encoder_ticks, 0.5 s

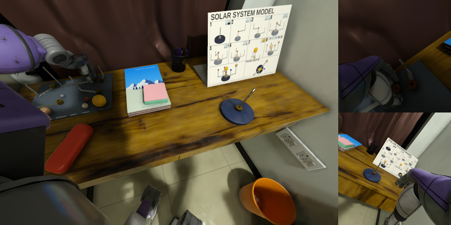R joints 129 111 -83 128 113 -50 -22, 400 -337 200, 21 15 -97, 79 56 26, 96, tips 15 -12 123, 21 106 124, 4 106 125, -13 107 122. L joints 83 102 -73 96 60 -40 62, 407 624 27, 0 0 -100, -70 -71 0, 33, tips 15 -23 124, 23 -71 125, 6 -71 125, -10 -41 66. Torso joints 296. Base. Head 30 55. Camera 182 36 417, 50 29 -82, 50 -87 0
3515,3306,1106,3504,3339,1475,1794,96,15,-12,123,21,106,124,4,106,125,-13,107,122,2988,3204,1213,3135,2732,1588,2754,33,15,-23,124,23,-71,125,6,-71,125,-10,-41,66,296,0,0,2048,2389,2673

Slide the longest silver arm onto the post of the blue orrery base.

3515,3306,1106,3504,3339,1476,1794,96,15,-12,123,21,106,124,4,106,125,-13,107,122,2985,3201,1209,3133,2725,1594,2760,25,15,-27,124,23,-67,125,6,-67,125,-10,-41,67,296,0,0,2048,2389,2673
